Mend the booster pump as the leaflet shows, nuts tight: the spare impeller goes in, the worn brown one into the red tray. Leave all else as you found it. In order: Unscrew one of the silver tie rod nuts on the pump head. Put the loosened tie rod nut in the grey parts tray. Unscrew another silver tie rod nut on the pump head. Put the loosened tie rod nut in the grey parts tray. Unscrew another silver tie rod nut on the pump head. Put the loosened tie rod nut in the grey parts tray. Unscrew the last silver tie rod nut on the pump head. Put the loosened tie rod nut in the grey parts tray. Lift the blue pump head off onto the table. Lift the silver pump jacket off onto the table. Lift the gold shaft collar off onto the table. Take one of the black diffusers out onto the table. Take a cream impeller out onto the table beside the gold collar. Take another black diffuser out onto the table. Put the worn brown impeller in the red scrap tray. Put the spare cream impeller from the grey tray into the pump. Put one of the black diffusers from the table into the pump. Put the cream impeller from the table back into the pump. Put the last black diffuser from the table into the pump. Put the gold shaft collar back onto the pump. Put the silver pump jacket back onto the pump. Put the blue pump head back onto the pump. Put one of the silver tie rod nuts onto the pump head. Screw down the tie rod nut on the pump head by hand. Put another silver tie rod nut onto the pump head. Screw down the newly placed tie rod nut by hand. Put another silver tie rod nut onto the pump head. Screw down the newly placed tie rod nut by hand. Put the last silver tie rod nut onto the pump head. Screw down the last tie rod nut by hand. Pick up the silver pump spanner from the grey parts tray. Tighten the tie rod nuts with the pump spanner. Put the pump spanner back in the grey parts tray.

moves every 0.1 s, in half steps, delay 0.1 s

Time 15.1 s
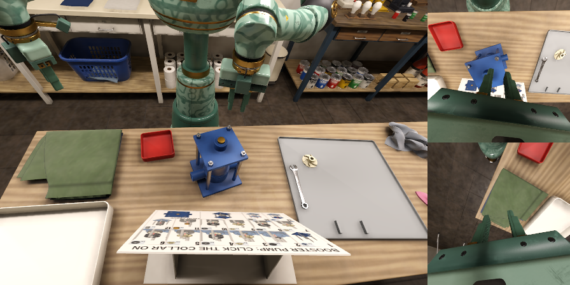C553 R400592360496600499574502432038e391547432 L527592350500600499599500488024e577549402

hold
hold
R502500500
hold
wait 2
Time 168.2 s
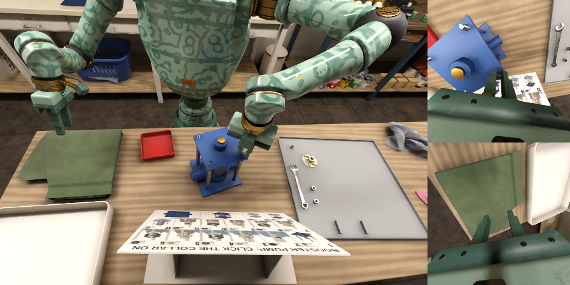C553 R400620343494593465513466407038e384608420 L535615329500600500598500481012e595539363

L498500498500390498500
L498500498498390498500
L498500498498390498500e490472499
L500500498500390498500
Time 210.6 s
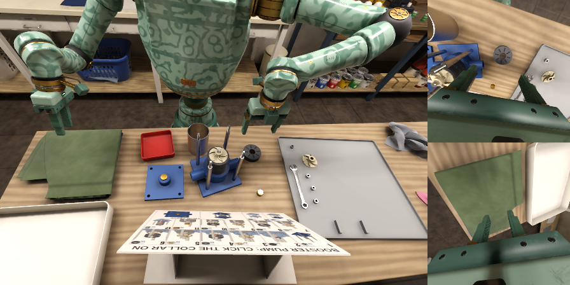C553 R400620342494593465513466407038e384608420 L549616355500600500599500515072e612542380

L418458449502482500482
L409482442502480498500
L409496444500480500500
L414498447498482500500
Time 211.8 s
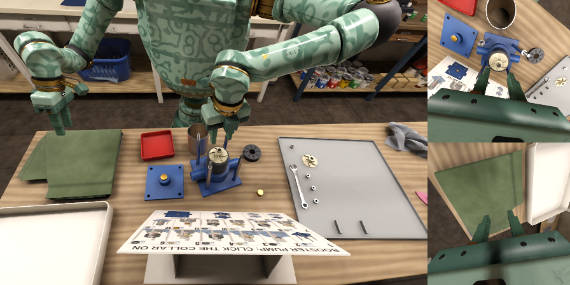C553 R399620342494593465513466407038e384608420 L517609336500600500593500538038e584535357

hold
L502524500
L502550500
L502566502
L502566502
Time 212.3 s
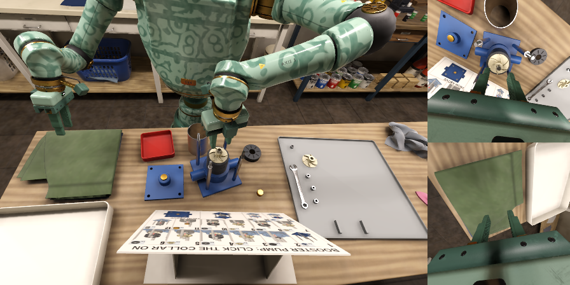C553 R399620342494593465513466407038e384608420 L518618336500600500593500538038e583540356

L500556502
L500538502
L500520502
hold
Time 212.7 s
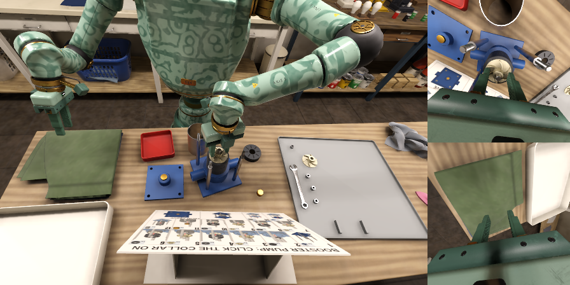C553 R399620342494593465513466407038e384608420 L518627336500600500593500538038e582545355

hold
L500498500500500500462
hold
hold
hold
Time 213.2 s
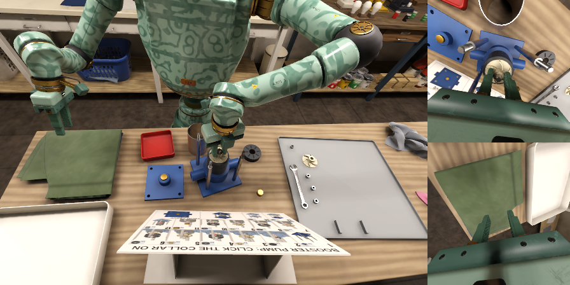C553 R399620342494593465513466407038e384608420 L518627336500600500593500538021e582545355

hold
hold
L500486502
L500470500
L500446500
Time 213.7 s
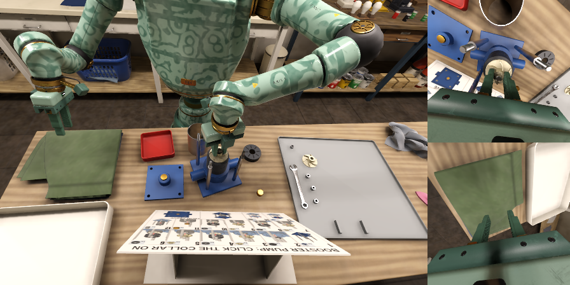C553 R399620342494593465513466407038e384608420 L518624336500600500593500538021e583544356

L502430500
L518420496
L539422490502504500500
L570448480502510500500
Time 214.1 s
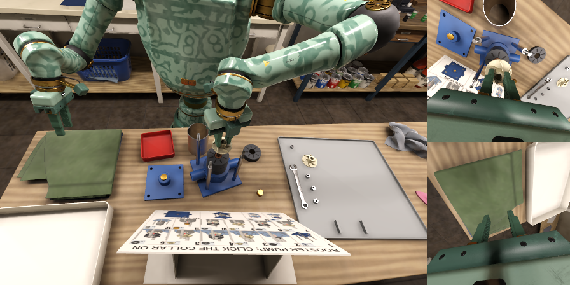C553 R399620342494593465513466407038e384608420 L521608335500600500593500537021e587535359

L596480473500514500500
L607500470500516498500
L609504468500516498500
L605510468500516498500
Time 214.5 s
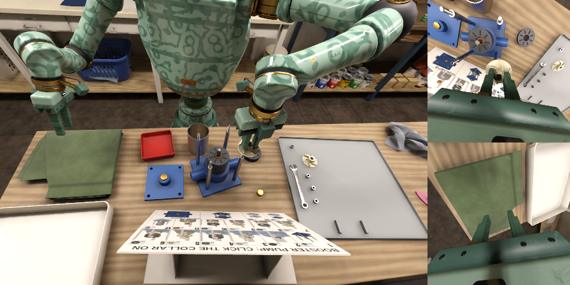C553 R400620342494593465513466407038e384608420 L542606328500600500596500526021e601537368

L605516470500516498500
L605524470500516500500
L599532471500514500500
L578556477500510498500
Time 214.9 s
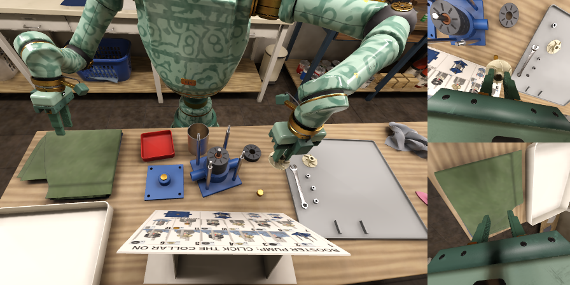C553 R400620342494593465513466407038e384608420 L564611322499600500599501515021e610543376

L553580486500506498500
L525600493498504498500
L508608499498502500500
L500612500
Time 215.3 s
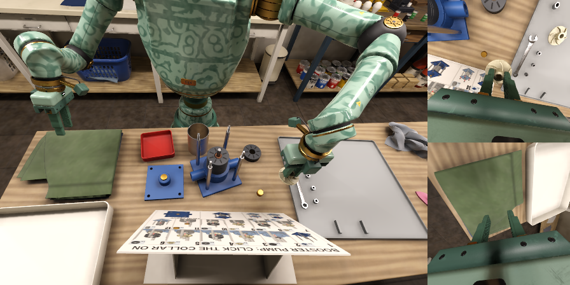C553 R400620342494593465513466407038e384608420 L572630320500600501599499512021e609551376

L498610500e480542480
L498602502e478538480
L496590502
L496566502
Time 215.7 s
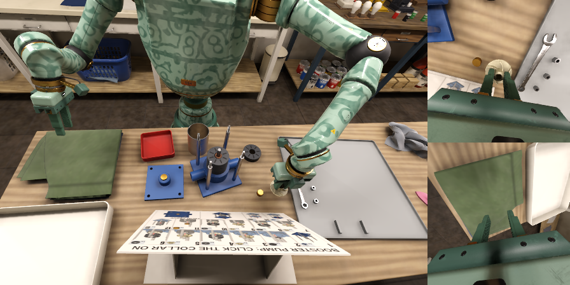C553 R399620342494593465513466407038e384608420 L572652320500600501599500512021e605560372

L496542502498500500517
L498518500
L498506500
hold
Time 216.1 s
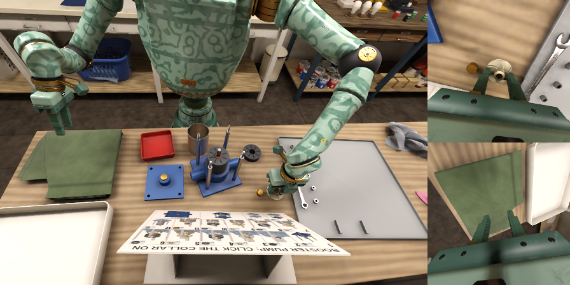C553 R399620342494593465513466407038e384608420 L572658320500600500599500512038e603563371

hold
hold
hold
L500468500
L500436500
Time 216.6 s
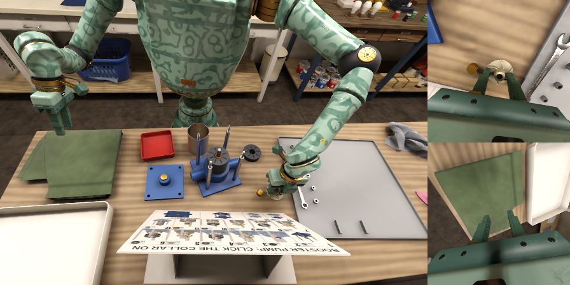C553 R400620342494593465513466407038e384608420 L571656320500600500599500512038e604562372

L500410500
L500400500
L500394500
L500392500
